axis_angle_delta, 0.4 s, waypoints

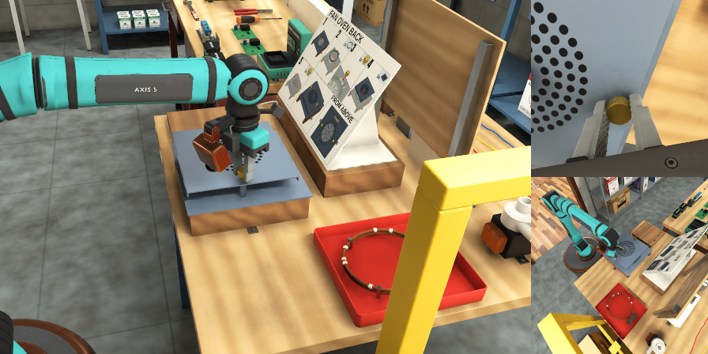R 640 -245 986, 0 0 -100, 3 -100 0, 24. Camera 26 -944 1649, 57 58 -59, 73 -68 3

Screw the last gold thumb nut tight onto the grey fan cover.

position: 0.0 0.0 -0.1; rotation: 0.10 0.22 -0.97 0.1; gripper: 3.4
